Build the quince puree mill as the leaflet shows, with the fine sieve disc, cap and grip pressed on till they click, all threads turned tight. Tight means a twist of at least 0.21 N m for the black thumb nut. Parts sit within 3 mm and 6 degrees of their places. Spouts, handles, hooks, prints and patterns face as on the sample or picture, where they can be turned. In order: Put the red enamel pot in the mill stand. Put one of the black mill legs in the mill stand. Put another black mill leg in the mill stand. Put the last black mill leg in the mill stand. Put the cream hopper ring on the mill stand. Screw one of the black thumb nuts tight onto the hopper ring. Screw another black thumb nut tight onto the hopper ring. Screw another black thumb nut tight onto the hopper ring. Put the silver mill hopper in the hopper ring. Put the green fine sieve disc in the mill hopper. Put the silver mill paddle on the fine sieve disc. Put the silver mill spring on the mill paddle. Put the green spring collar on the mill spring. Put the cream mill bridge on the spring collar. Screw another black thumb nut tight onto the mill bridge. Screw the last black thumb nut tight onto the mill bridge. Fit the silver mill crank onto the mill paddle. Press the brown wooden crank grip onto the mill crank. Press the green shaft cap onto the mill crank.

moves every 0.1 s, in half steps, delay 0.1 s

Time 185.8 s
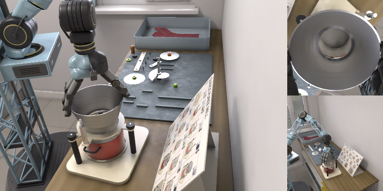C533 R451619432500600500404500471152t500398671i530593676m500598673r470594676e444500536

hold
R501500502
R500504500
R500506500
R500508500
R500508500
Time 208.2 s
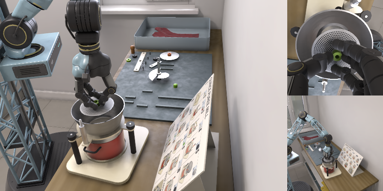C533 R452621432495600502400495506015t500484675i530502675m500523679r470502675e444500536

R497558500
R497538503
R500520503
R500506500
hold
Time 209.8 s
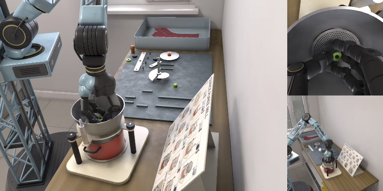C533 R453636432494600501400494506015t500484675i530502675m500522679r470502675e451509531

R500512500
R500512500
R500510500
R500508500
R498508501
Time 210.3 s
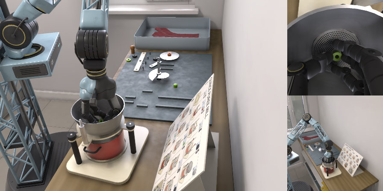C533 R453640432494600501400494506015t500484675i530502675m500522679r470502675e453510531

hold
hold
Rt500507498m500486495
Rt500503499m500494498
R500498500t500499500m500501500
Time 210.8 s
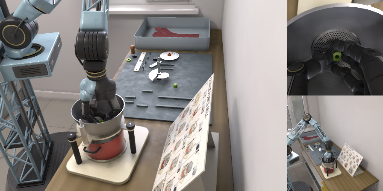C533 R453640432494600501400494506015t500484675i530502675m500522679r470502675e453510530

R500496500i500501500r500501500
Rt500499500
R500496500t500499500i500502500m500501500r500502500
Rt500498499i500503500r500503500
Rt500494500i500508501m500505500r500508501
Rt500490500i500517502m500507499r500517502
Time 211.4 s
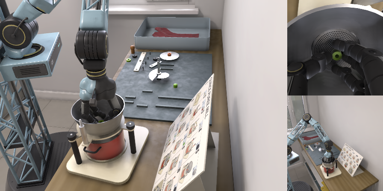C533 R453640432494600501400494506019t500482675i530503675m500525679r470503675e453510530

Ri500519503r500519503
Rt500491500i500515502m500503499r500515502
Rt500493501i500509501m500500499r500509501
R503498500t500493501m500498500
R503492500t500494501m500498500
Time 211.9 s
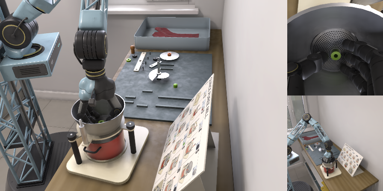C533 R453640432494600501400494506034t500473675i530523678m500531678r470523678e452510530

R503484500m500497500
R503470500m500497500
R502456499m500497500
R502438499t500502500e483480523
R500428500t500504499e480478526
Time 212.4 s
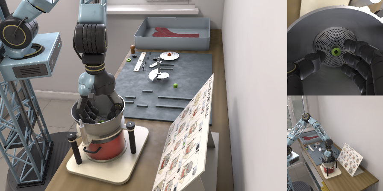C533 R453634432494600501400494506036t500468676i530525678m500527678r470525678e450507532

R500434500t500504499
R498446501t500503500
R499462498
R500476500
R500490500
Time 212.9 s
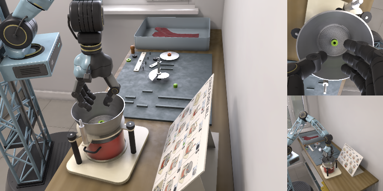C533 R453618432494600501400494506031t500471676i530525678m500526678r470525678e445502537

hold
R500500500
hold
Ri500501501r500501501
Rt500491503i500515504m500509503r500515504
Rt500470507i500542505m500530506r500542505
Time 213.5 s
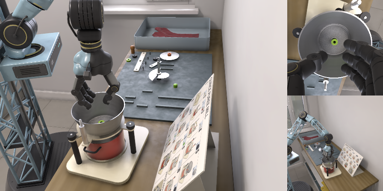C533 R453617432494600501400494506031t500472676i530526678m500526678r470526678e445501537

Rt500449504i500575493m500551503r500575493
Rt500445498i500581478m500554498r500581478
Rt500459494i500560474m500539494r500560474
Ri500531481r500531481
Rt500488496i500513490r500513490
